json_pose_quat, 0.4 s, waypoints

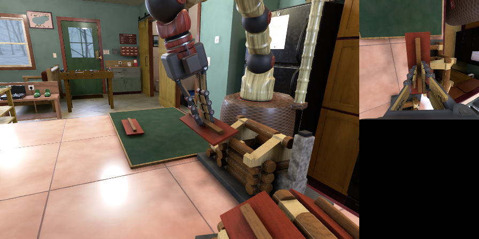R 671 183 174, -34 13 -93, -87 35 36, 12. Camera 1075 524 331, -66 -69 -30, -73 68 1
{"arm": {"position": [0.671, 0.183, 0.174], "rotation": [0.104, 0.552, -0.814, -0.150], "gripper": 0.012}}

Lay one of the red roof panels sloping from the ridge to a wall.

{"arm": {"position": [0.653, 0.269, 0.185], "rotation": [0.140, 0.538, -0.805, -0.206], "gripper": 0.000}}
